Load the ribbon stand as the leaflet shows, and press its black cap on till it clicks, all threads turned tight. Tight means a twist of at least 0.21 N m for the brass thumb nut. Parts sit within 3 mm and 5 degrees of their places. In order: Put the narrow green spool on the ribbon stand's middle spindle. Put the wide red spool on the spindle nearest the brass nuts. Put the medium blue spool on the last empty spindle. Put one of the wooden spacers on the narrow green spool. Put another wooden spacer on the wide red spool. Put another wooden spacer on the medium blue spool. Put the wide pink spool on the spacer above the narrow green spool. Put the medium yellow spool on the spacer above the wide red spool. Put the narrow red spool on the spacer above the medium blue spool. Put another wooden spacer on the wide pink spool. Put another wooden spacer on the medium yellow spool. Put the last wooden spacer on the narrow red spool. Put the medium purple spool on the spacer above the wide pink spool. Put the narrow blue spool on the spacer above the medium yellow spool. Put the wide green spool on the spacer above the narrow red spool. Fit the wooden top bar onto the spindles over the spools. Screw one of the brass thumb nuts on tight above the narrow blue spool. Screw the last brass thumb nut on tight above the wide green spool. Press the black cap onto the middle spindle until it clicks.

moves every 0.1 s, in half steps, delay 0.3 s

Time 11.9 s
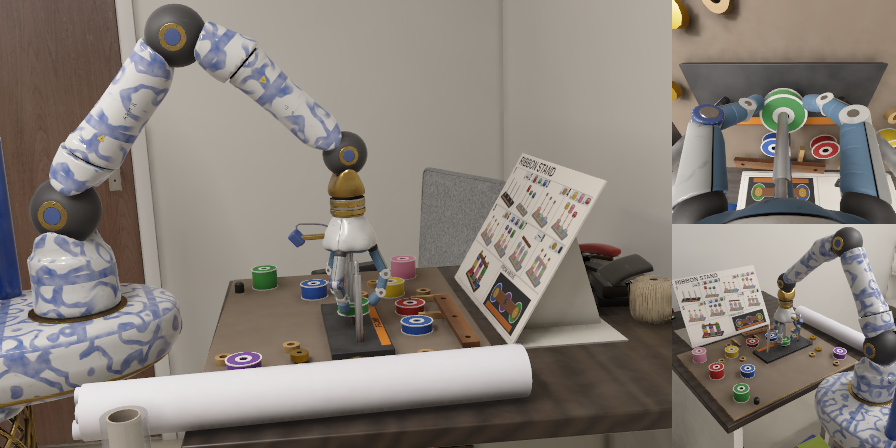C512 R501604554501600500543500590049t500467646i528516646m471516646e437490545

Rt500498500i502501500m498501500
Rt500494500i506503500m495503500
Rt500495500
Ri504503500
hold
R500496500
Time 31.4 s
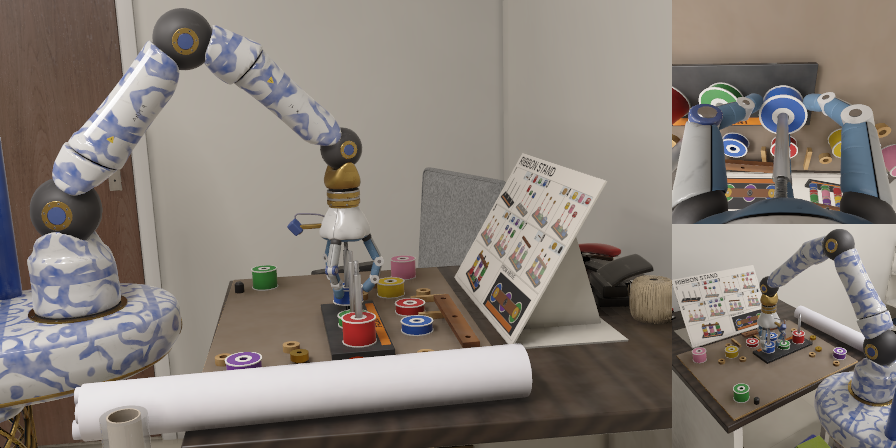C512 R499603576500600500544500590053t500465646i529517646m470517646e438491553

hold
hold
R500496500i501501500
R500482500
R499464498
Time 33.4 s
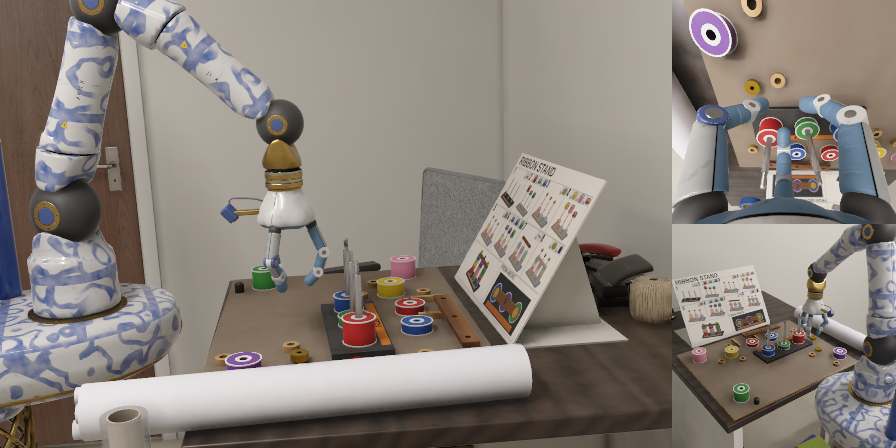C512 R476591538501600501543499590037t500473645i523513645m477513645e411476542

R499528498500500500500
R498514501
R500504500
hold
hold
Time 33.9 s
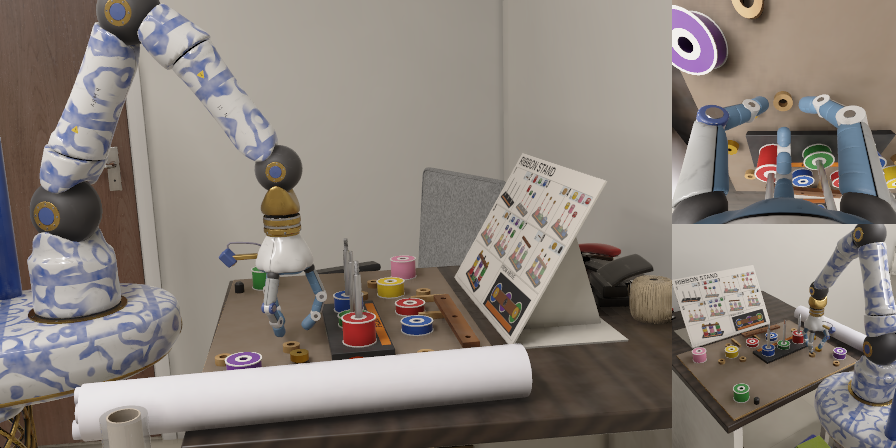C512 R474606536500600501543499590041t500471646i525514646m475514646e421481539

hold
R502506499
R500516497
R500526497
R502530499t500502500i498499500m502499500
R501526502t500504500i496498500m504498500
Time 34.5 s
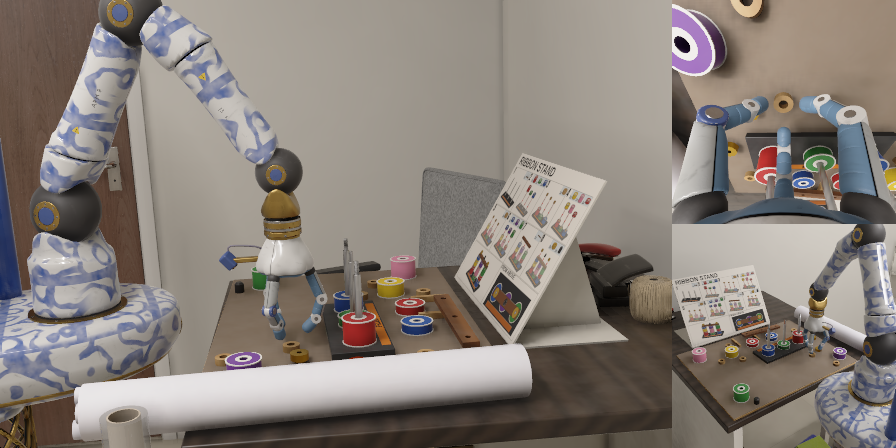C512 R474608535500600501543499590041t500471646i525514646m475514646e422481539

R500518500
Ri497498499m502498499
R500502500t500505498i493496497m507496497
Rt500504500i497498500m503498500
Rm502499501
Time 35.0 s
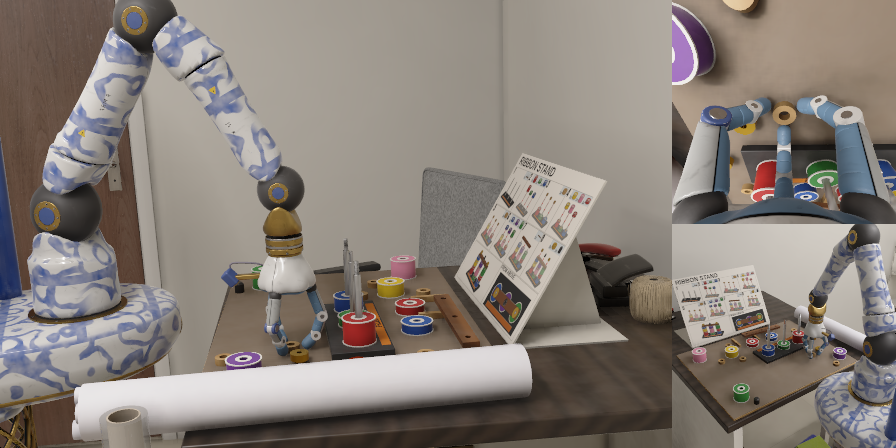C512 R475614535500600501543499590034t500475646i521513646m479512646e428484537

Rt500502501i499499502m501500502
Rt500503501i497498501m503499501
R500500500500502500500t500504500i496498500m504498500
Rt500501500i498499499m502499499
Rt500503498i494497497m506497497
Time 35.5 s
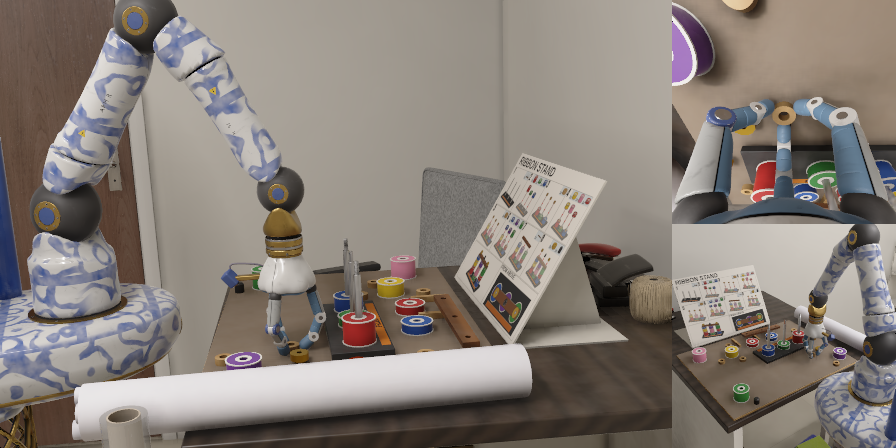C512 R475614535500600501543499590026t500479646i518511647m482511647e428485538

Rt500506497i490495495m509494495
R500498500
R500484500i492495496m508495496
R501466502t500506497m508496496
R505440504
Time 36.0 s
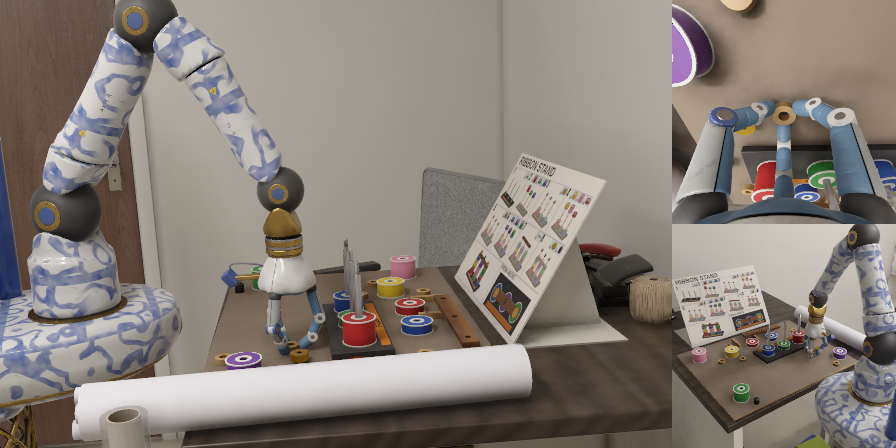C512 R475614535500600501544499590023t500480646i516510646m483509646e427484538

R512416509
R522408516
R534410522
R548418532
R558426542
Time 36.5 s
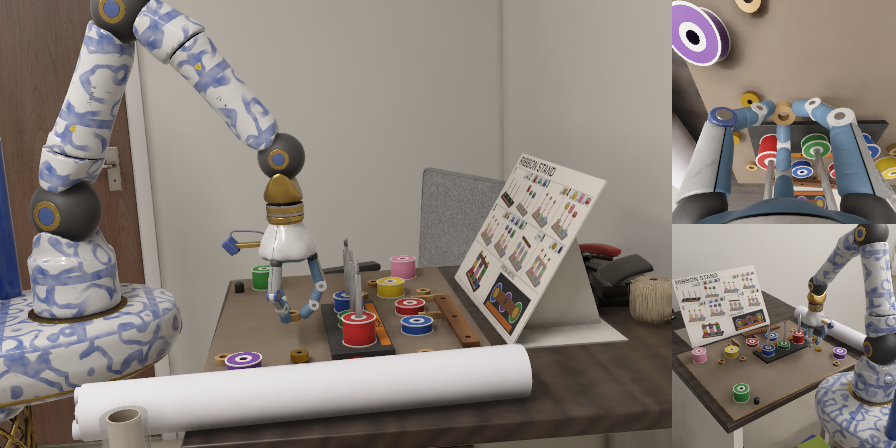C512 R476599537501600501544499590023t500480646i517510646m483509646e419480540

R566438546
R569450546
R565466544
R552482536
R532500523
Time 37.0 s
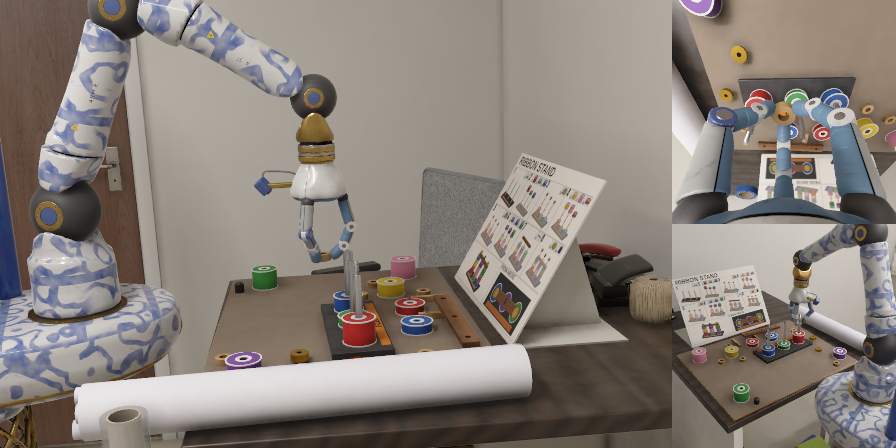C512 R491578547500600501544499590023t500480646i517510646m483509646e417479543

R516512511
R504510502
R500504500
hold
hold
